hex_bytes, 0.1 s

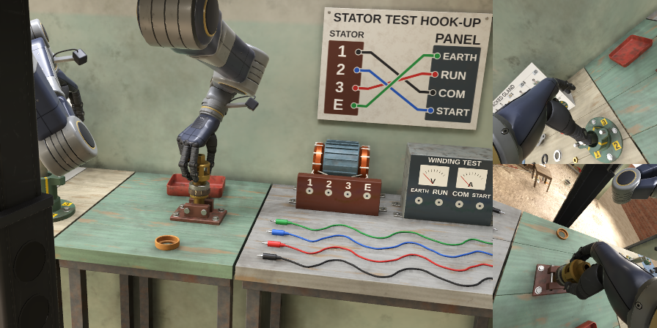R -98 435 1375, 0 100 0, -59 0 -80, 39, tips 15 19 124, 24 73 126, 6 74 125, -10 42 56, -22 42 51. L -422 327 1412, 0 100 0, -20 0 -98, 96, tips 15 12 123, 24 -105 124, 6 -106 125, -10 -40 66, -21 -39 59. Base. Camera 548, 1 28 96, 100 -3 0

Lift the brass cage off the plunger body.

8028037CB7FC7FF8BBBE18008008008008008008008008008008008008008008008008008008008008001708007B580680086080780084D800800800800800800800800800800
